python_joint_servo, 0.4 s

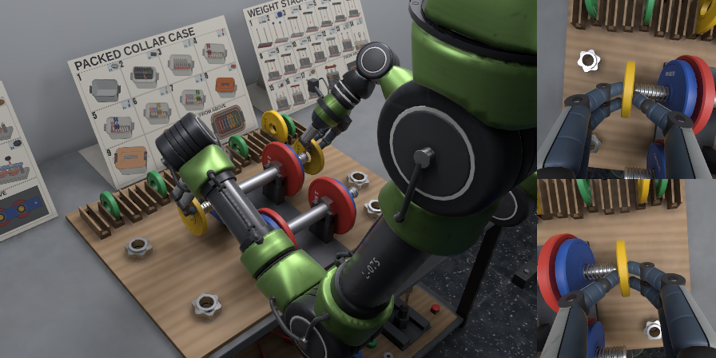R joints 0 10 104 38 -91 91, 599 -161 134, 38 -3 -93, -3 -100 3, 5, tips 0 -15 144, 12 7 146, -12 7 147. L joints 0 11 103 38 -92 91, 603 158 134, 37 4 -93, 1 -100 -4, 5, tips 0 12 144, 12 -10 146, -12 -10 146. Torso joints 650. Base. Camera -105 629 870, 57 -53 -62, -66 -75 4
right.servo_j([0.009, 0.174, 1.817, 0.668, -1.592, 1.594])
right.gripper.move(0.005)
right.move_thumb(0.000, -0.015, 0.144)
right.move_index(0.012, 0.007, 0.146)
right.move_middle(-0.012, 0.007, 0.147)
left.servo_j([-0.002, 0.188, 1.801, 0.657, -1.597, 1.591])
left.gripper.move(0.005)
left.move_thumb(0.000, 0.012, 0.144)
left.move_index(0.012, -0.010, 0.146)
left.move_middle(-0.012, -0.010, 0.146)
torso.move(0.650)
base.move(0.000, 0.000, 0.000)

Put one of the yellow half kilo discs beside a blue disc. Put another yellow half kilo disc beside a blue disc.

right.servo_j([0.001, 0.176, 1.804, 0.725, -1.577, 1.596])
right.gripper.move(0.000)
right.move_thumb(0.000, 0.006, 0.134)
right.move_index(0.012, -0.010, 0.137)
right.move_middle(-0.012, -0.011, 0.137)
left.servo_j([-0.011, 0.186, 1.792, 0.712, -1.579, 1.590])
left.gripper.move(0.000)
left.move_thumb(0.000, -0.007, 0.135)
left.move_index(0.012, 0.007, 0.138)
left.move_middle(-0.012, 0.006, 0.138)
